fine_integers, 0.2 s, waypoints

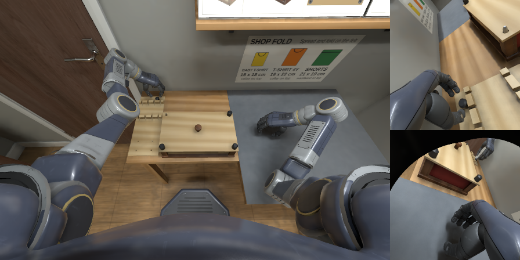R 416 -337 48, 0 0 -100, 38 92 0, 42, tips 15 18 124, 21 75 126, 4 76 126, -13 76 122, -27 78 110. L 648 215 54, 0 0 -100, -17 98 0, 34, tips 15 -22 124, 24 -72 125, 6 -72 125, -10 -40 66, -21 -39 60. Base. Head 0 60. Camera 101 0 624, 50 0 -87, 0 -100 0
41612,-33659,4759,-6144,-30797,-15,4249,1522,1791,12421,2145,7530,12563,432,7550,12553,-1283,7574,12157,-2745,7757,10958,64801,21489,5437,-2745,31244,31,3441,1511,-2247,12405,2395,-7170,12498,616,-7205,12512,-1002,-4015,6598,-2150,-3944,5961,0,0,0,11,10484

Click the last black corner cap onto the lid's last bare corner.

41611,-33658,4744,-6145,-30800,-21,4241,1531,1799,12423,2148,7525,12565,435,7545,12556,-1281,7544,12154,-2740,7774,10956,64874,21478,4948,-3154,31217,39,2935,1511,-2747,12305,2295,-6970,12498,616,-6905,12412,-1002,-4015,6499,-2100,-3927,5938,2,-19,0,7,10482
